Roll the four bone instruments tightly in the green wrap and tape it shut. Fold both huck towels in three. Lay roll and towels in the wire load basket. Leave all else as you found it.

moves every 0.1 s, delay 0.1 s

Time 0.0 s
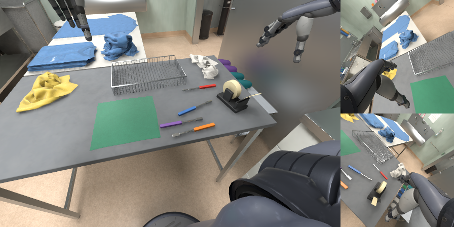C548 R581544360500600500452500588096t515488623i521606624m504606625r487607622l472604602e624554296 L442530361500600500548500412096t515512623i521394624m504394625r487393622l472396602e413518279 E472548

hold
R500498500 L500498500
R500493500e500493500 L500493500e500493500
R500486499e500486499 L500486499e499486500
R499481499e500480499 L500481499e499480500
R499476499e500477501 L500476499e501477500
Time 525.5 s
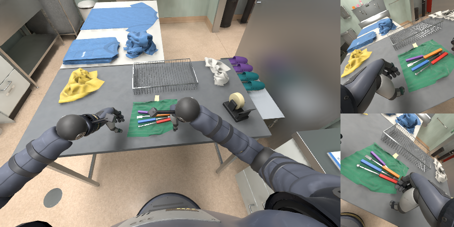C554 R504632336496599487490512599036t515521624i521573625m504572625r487573621l472575609e577614289 L447629333529596506510503401036t515479624i521428625m504427625r487427621l473425609e380598248 E494554

R501504498 L502501500
R501505499 L503501500
R500505499 L503501500
R500505499 L502501500
R500505499 L501501500
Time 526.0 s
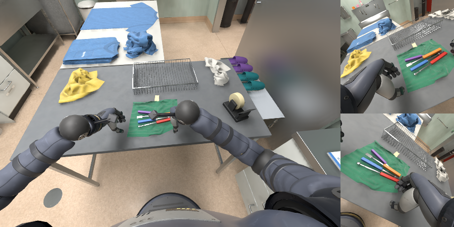C554 R504635335496599487490513599036t515521624i521573625m504572625r487573621l472575609e578615288 L448630333528596506510503401036t515479624i521428625m504427625r487427621l473425609e381599248 E494554

R500505499 L502501500500500501500
R500505499 L502501499
R500505499 L502500500
R500505498 L502501500
R500505499 L502501500
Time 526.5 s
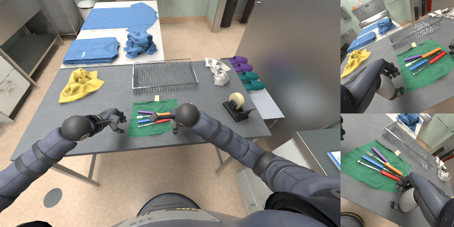C554 R504637335496599487490512599036t515521624i521573625m504572625r487573621l472575609e579616287 L449630333527596506510503401036t515479624i521428625m504427625r487427621l473425609e382600249 E494554

R500504499
R500503499 L502500500500500501500
hold
R501501500
hold
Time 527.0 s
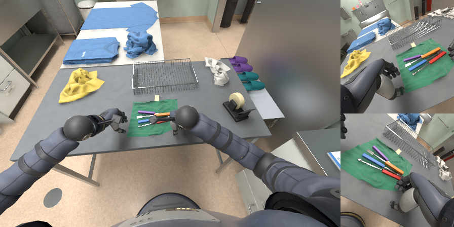C554 R504639334496599487490512599036t515521624i521573625m504572625r487573621l472575609e579616285 L450631333527596506510503401036t515479624i521428625m504427625r487427621l473425609e383601249 E494554

R500500500
hold
R500501500
R500503501
R500504501
R500505501
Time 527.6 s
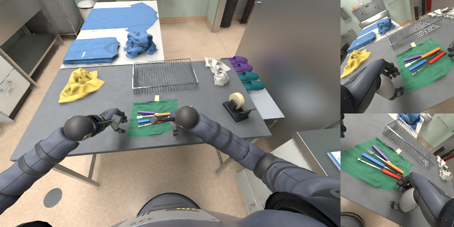C554 R504640335496599487490513599036t515521624i521573625m504572625r487573621l472575609e579616285 L450631333527596506510503401036t515479624i521428625m504427625r487427621l473425609e383601249 E494554

R500504501
R500502500
hold
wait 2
R500501500
hold
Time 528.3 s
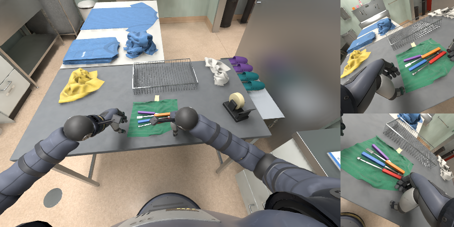C554 R504642335496599487490512599036t515521624i521572625m504572625r487573621l472575609e579616285 L450631333527596506510503401036t515479624i521428625m504427625r487427621l473425609e383601249 E494554

R501502500
R501502500
R500503500
hold
R501503499m501501500
Ri501501500m501502500
hold
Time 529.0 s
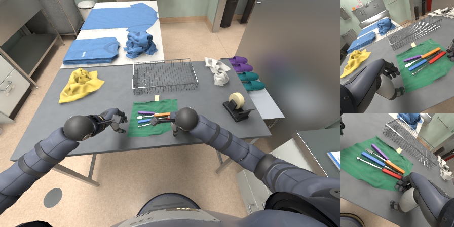C554 R505642335495599488490512599036t515521624i521572625m505572625r487573621l472575609e580617285 L450631333527596506510503401036t515479624i521428625m504427625r487427621l473425609e383601250 E494554

Rm500502501
L500500500
R500503498
R500503496
R500503493i500501501m499502501
R501503491
R501503491
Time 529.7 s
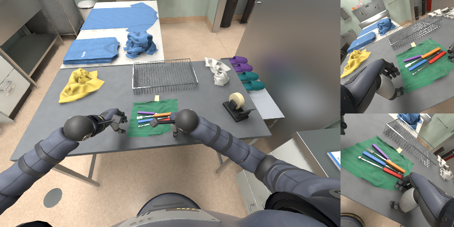C554 R505642333495599488490511599037t515521624i521573626m504573625r487573621l472575609e580617283 L450631333527596506510503401036t515479624i521428625m504427625r487427621l473425609e383601250 E494554

R501503491
R501503491i499499500m500500501
R501503491i499498500
R501503491 L500500500
R501502492i500499499
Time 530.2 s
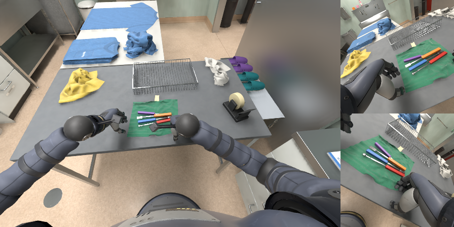C554 R505642329495599488490511599036t515521624i521572626m504572625r487573621l472575609e581618281 L450631333527596506510503401036t515479624i521428625m504427625r487427621l473425609e383601250 E494554

R500502493
R500503495
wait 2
Rm500501500
hold
R500502499
R500496501500500500500
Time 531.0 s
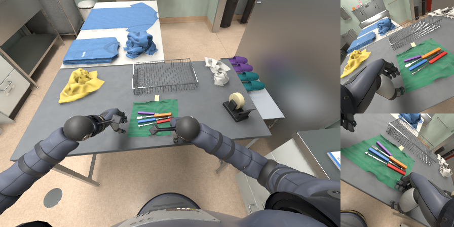C554 R505642327496599488490512599036t515521624i521572625m504572625r487573621l472575609e581618280 L450631333527596506510503401036t515479624i521428625m504427625r487427621l473425609e383601249 E494554

R499489504501500501500
R498488511503500502500
R497492517505500502500
R496495520507500502500m500499500
R496496520507500502500
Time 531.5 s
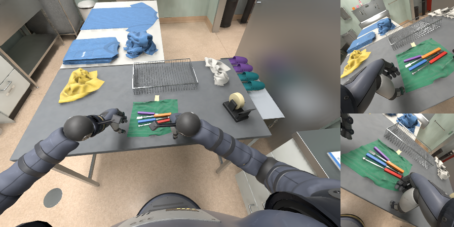C554 R504638332493600493490506599036t515521624i521572625m504573625r487573621l472575609e580617283 L450631333527596506510503401036t515479624i521428625m504427625r487427621l473425609e383601249 E494554

R498498512504500502500
R500499504
hold
R500500500
Rt500503500i500498500m500496500r500497500l500497500
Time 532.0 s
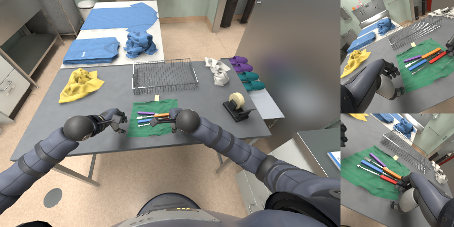C554 R503637337491600498490501599036t515521624i521572625m504572625r487573621l472575609e580617284 L450631333527596506510503401036t515479624i521428625m504427625r487427621l473425609e383601249 E494554

R499500501500499500500t500505500i500496500r500496500l500495500 L502501500500501501500m500501500
R499500501500498500500t500504500r500496500 L504502501500502502500
R499500501500497500500t500504499i500499500 L506503501499503504500
R499500502501496500500t500501500i500499500 L507504501499503506500
R498500503501496500500t500502500m500499500 L508504502499504507500
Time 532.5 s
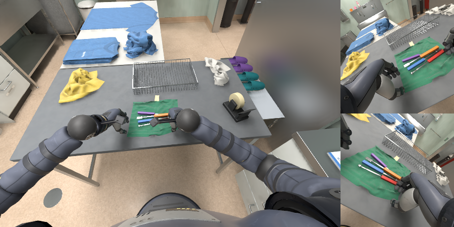C554 R502637338491600498485500599027t515527624i521568625m504568625r487568621l472570609e581616284 L452632333521598504506503400036t515479624i521428625m504428625r487427621l473425609e385602252 E494554

R498500502500496500500t500506499i500497499m500498499 L508504502498504506500
R498500502500495500500t500499500i500500501m501500500 L509504501498504506500
R498500502500495500500m500501500 L508504501499503506500
R498503503t500496501i500501501 L509507501500503505500
R499506503500499500500 L510511501499502503500
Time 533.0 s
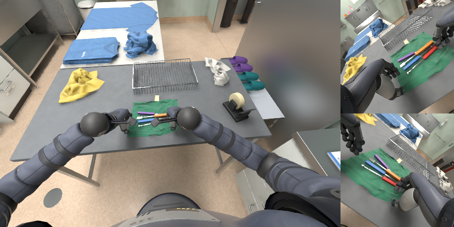C554 R501638339492600498478500598027t515526624i521568626m504568625r487568621l472570609e581615285 L456635334510599501499501400036t515479624i521428625m504428625r487427621l473425609e389605258 E494554

R499508502 L509513501
R499509501 L506514501
R499508501 L504512500
R500506500 L501509500
L500505500
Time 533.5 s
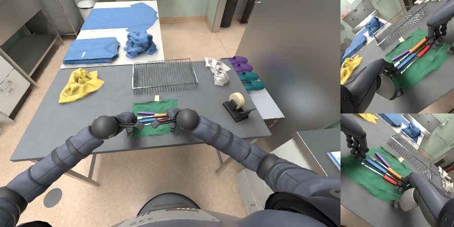C554 R501641340492600498478500597027t515526624i521568626m504568625r487568621l472570609e581616284 L459641334509600500499500400036t515479624i521428625m504428625r487427621l473425609e392607259 E494554

L500502500
hold
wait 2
R500501501500499500500 L500501500500501501500
R500502501 L500502500
R500503500m500500501 L501502500
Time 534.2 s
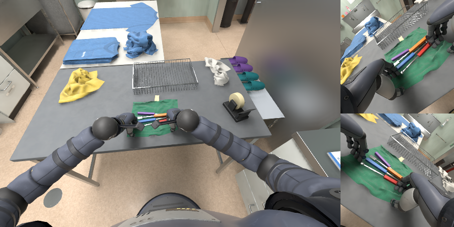C554 R501642340492600498477500597027t515526624i521568626m504568625r487568621l472570609e582616284 L459642335509600500498500400036t515479624i521428625m504428625r487427621l473425609e393607258 E494554

L501502500
R500503500500500500500 L500502500
L500503500
R500504500
hold
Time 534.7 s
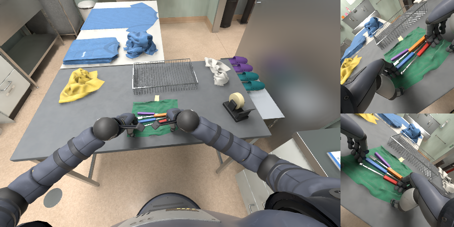C554 R501642340491600499477499597027t515526624i521568626m504567625r487568621l472570609e582616284 L459643335509600500498500400036t515479624i521428625m504429625r487427621l473425609e393608258 E494554

L500503500t500499500m500499501
R500504500m500502501
hold
Rm501503501
Rm501503500 L500504500500500500500
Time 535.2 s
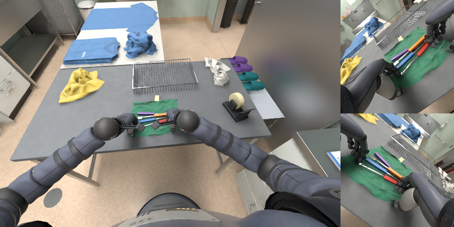C554 R501642340491600500477498597027t515526624i521568626m504566625r487568621l472570609e582616284 L459643335509600500498500400035t515478624i521428625m504429625r487427621l473425609e393608259 E494554

hold
Rm500503500
Lm500498501
Rm499502501 Lm500498502
Rt500505500i500494500m499497501r500495500l500495500 Lt500495500i500505500m500504501r500505500l500504500
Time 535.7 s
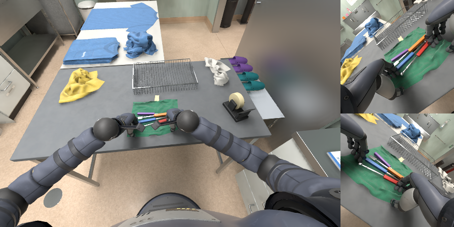C554 R501642340491600500477498597028t515526624i521568626m505569625r487568621l472570609e582616284 L459643335509600501498501400035t515478624i521428625m504429625r487427621l473425609e393608258 E494554

hold
Rt500505500i500493500m500495500r500495500l500495500 Li500505500m500505500r500505500l500504500
Rt500505500i500493500m500495500r500495500l500494500 L500504499t500496500i500505500m500505500r500505500l500505500
R500504500t500504500i500493500m500495500r500495500l500494500 Li500505500m500504500r500505500
Rt500505500i500493499m500496500r500495500l501494500 Lt500497500i500505500m500504500r500505500l500505500
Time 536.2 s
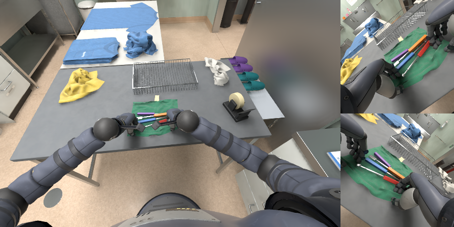C554 R501643340492600499477499597013t515532625i521559626m504562625r487561622l472563609e582616284 L459643335509600501498501400023t515473624i521435625m504435625r487434621l473432609e393608258 E494554

Rt500505500i500493499m500496500r500495500l501494500 Lt500496500i500505500m500504500r500505500l500505500
Rt500505500i500494500m500496501r500495500l500494500 Lt500496500i500505500m500504500r500505500l500505500
Rt500505500i500495500m500496501r500495500l500494500 Lt500496500i500505500m500504501r500505500l500506500
Rt500505500i500495499m500496501r500495500l500494500 Lt500496500i500505500m500504501r500505500l500506500
Rt500506499m500496500r500495500l500495500 Lt500496500i500505500m500504501r500505500l500506500
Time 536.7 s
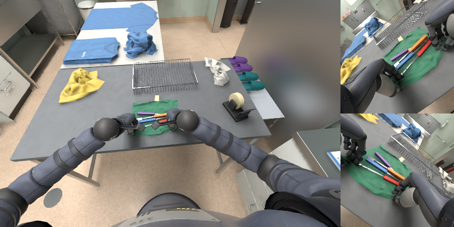C554 R500643340491600499477499597001t515537625i521551626m504555625r487554622l472553610e582616284 L459643335509600501498501400011t515468624i521442625m504441625r487442622l472440609e393608258 E494554

Rt500504499m500495500r500495500 Lt500496500i500506500m500504500r500505500l500506500
Rt500503499i500497499m500495500r500495500 Lt500496500i500506499m500504500r500505500l500506500
Rm500495500r500497500 Lt500496500i500506499m500504500r500505500l500506500
Rt500506499i500496499m500501500 Lt500496500i500505499m500504501r500505500l500505500
Rt500511497i499494498m500500499 Lt500495500m500504501r500504500
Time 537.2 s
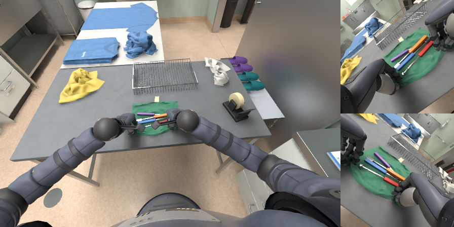C554 R500643340491600499477499597000t515537625i521550626m504548625r487547622l472549610e582616284 L459643335509600501498501400000t515463624i521449626m504448625r487450622l472449610e393608258 E494554

R501505499t501515495i499492497m500499499 Lt500494500m500504501
Rm500498499 Lt500496499i499502499m500499500
Lt501492497i499506498m500501499
Lt501487496i499508497m500503499
Lt501486496i499508497
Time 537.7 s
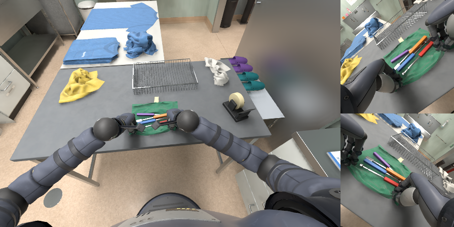C554 R501643340491600499477499597000t515539625i522551626m504550625r487547622l472549609e582616284 L459643335509600501498501400000t515463625i521451625m504451625r487453622l472451610e393608258 E494554

R500504501 Lm500503499
hold
hold
hold
hold
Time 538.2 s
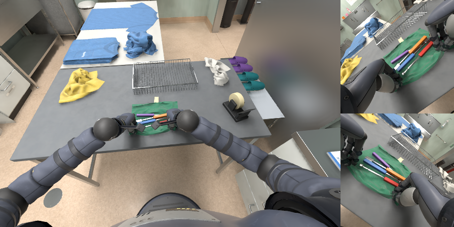C554 R500643340491600499477499597000t515539625i522551626m504550625r487547622l472549609e581616284 L459643335509600501498501400000t515462625i521450626m504451625r487453622l472451610e393608258 E494554

hold
hold
R501505500
hold
hold
R500504500
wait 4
Rt501516495i498490496 Lt502484494i499510496
Rt502522491i498487494m501496498 Lt503477491i499514494m500505497
Rt502524490i498485494 Lt503476490i499515494
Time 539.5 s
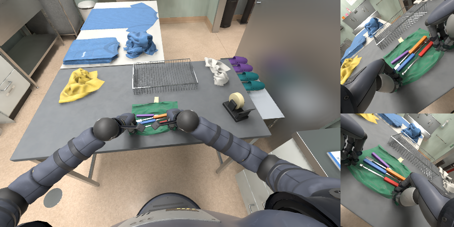C554 R500643340491600499477499597000t515539625i521551626m504550625r487547622l472549610e582616284 L459643335509600501498501400000t515462625i521450626m504452625r487453622l472451610e393608258 E494554

Rm500495498
Lm501505498
Rt503524490 Li493511495
hold
Li494512495
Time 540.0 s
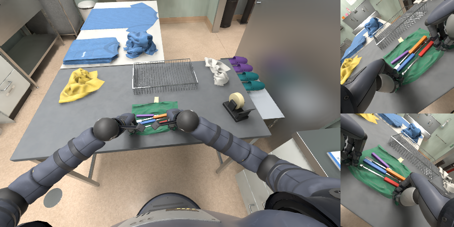C554 R500643340491600499477499597000t514540625i520551626m503549625r487547622l472549609e582616284 L459643335509600501498501400000t515459624i525451625m504452625r487453622l472451610e393608258 E494554

Lt503478491i495514494
L499503500
R501503500 L499501500i493512495
R502500499 L499499499
R502497498 L499496498
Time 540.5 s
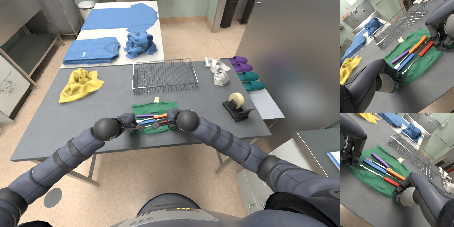C554 R501643340491600499477499597000t514540625i520551626m503549625r487547622l472549609e582616284 L459643334509600500498500400000t514459624i523451625m504452625r487453622l472451610e393608258 E494554

R501495497499501500500 L500494498499499500500t504477491i498515494
R501494497 L500493497
R501494496499500500500 L500494496499500500500
R501495495498500501500 L500496496498500499500m501507496
R501497495498500502500 L500497495498500498500
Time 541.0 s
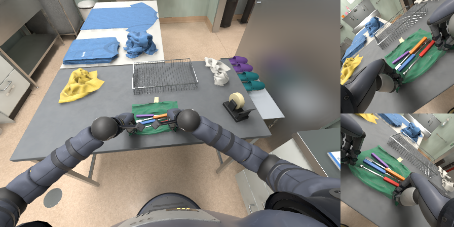C554 R501640338491600497477501597000t514540625i519551626m503549625r487547622l472549609e582616284 L459640333509600499498499400000t514459625i524451625m503450626r487453622l472451610e392607258 E494554

R501499494497500501500 L500498494498500498500
R501499493497500501500 L500498494498500498500
R501498493497500502500 L500498494498500498500
R502498493 L500499494498500498500
R502499494498501501500 L500499494498500498500
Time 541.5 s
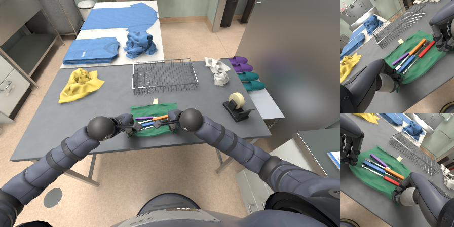C554 R502639334488599492477505597000t514540625i519551626m503549625r487547622l472549609e583616282 L459639329513599495498495400000t514459625i524451625m503450626r487453622l472451610e391606257 E494554

R501499494497501502500 L500499494498500498500
R500499494497500502500 L500499494498500498500
R501499494 L500499495498500498500
R501499496499500501500 L500499496
R501499497499500501500 L500499497499500499500
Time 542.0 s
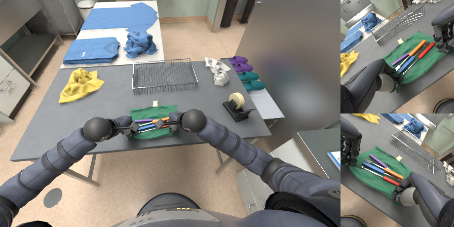C554 R502638331486598488478508597000t514540625i519551626m503549625r487547622l472549609e584617281 L459638326516598491498492400000t514459625i524451625m503450626r487453622l472451610e389606255 E494554

hold
hold
hold
hold
R500498501499501500500 L500498501499499499500
R500496503497501501500 L500496503498499498500
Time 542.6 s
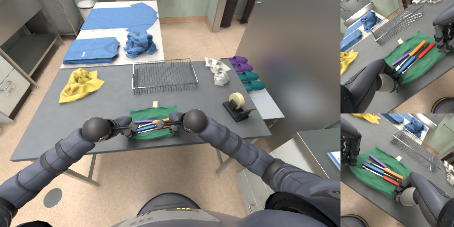C554 R502638331485598487478510597000t514540625i519551626m503549625r487547622l472549609e584617281 L459638326517598490499491400000t514459625i524451625m503450626r487453622l472451610e389606255 E494554

R500494505496501502500 L499494505497499498500
R500492506496501502500 L498493506497498497500
R501492506496502502500 L498493506496498497500
R501492506496502502500 L498493505496498497500
R500493506496502502500 L498493506496498497500
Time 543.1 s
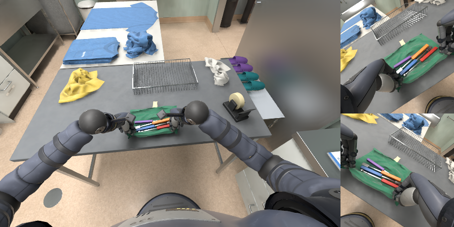C554 R502634333481596480480516597000t514540625i519551626m503549625r487547622l472549609e582616284 L458634329523596485501484401000t514459625i524451625m503451626r487453622l472451610e390605259 E494554

R500493507496501501500 L498494507496498498500
R500495507495501500500 L499494507495499499500
R500495508495501500500 L499494507495500499500
R499495508495500500500 L499494508495500499500
R499495507495500500500 L499495508495500499500
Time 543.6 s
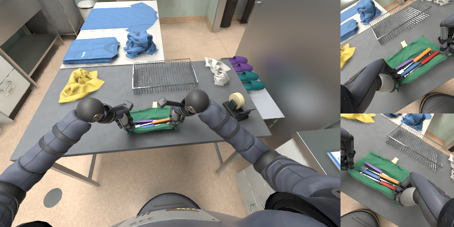C554 R502631337480594472482525595000t514540625i519551626m503549625r487547622l472549609e579614289 L458631332526594477502475403000t514459625i524451625m503451626r487453622l472451610e391603264 E494554

R500495508495500499500 L499496508495500500500
R500496508495500499500 L499497508495500500500
R499497508495500500500 L499497507495500499500
R499498507495500500500 L499497507495500499500
R499498507495500500500 L499498507495499499500
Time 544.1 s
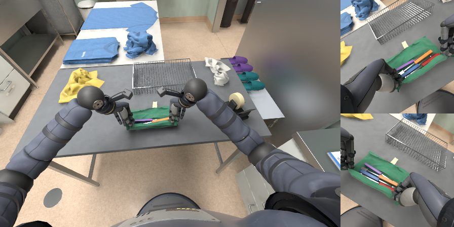C554 R502629341481591463482534592000t514540625i519551626m503549625r487547622l472549609e576612294 L457629336527591468502466406000t514459625i524451625m503451626r487453622l472451610e394602270 E494554

R499498507495501500500 L500499508495499499500
R500499507495501499500 L500499507495500499500
R500499506496500499500 L499499506496500500500
R499500505497500500500 L499499505497500500500
R499499503498500500500 L500499503498500500500
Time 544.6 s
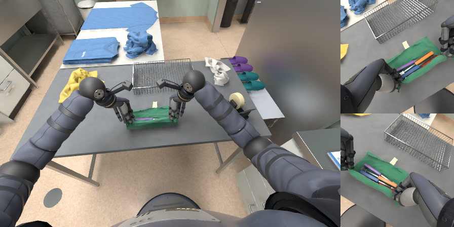C554 R502628344481588456483541590000t514540625i519551626m503549625r487547622l472549609e573610297 L457628339528588461502459409000t514459625i524451625m503451626r487453622l472451610e396601275 E494554

R500499501 L500499501
hold
hold
hold
R500502502498500500500 L499501502498500500500
R500503504497500500500 L499502504497500500500
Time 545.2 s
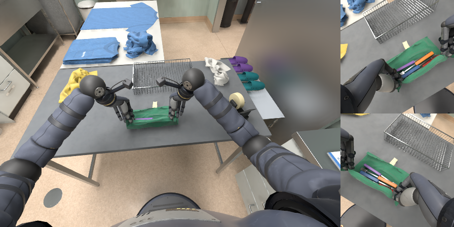C554 R501628345481587455483543589000t514540625i519551626m503549625r487547622l472549609e572609298 L457628340528587460502458409000t514459625i524451625m503451626r487453622l472451610e397601276 E494554

R500503507496500499500 L499503506495500500500
R500503508494500499500 L499504507494500500500
R499503507494500499500 L500504508494500500500
R499504507494500499500 L499504508494500500500
R499504507494500498500 L499504507494500500500
